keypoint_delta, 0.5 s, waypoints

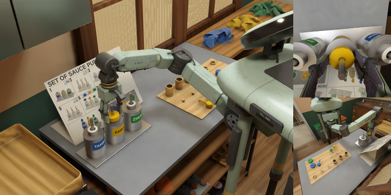R -165 896 1088, -1 100 0, -73 0 -68, 61. Base. Camera 1042, -2 60 80, 100 3 0

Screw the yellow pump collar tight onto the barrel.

R500500500490500491511500510 B500500500
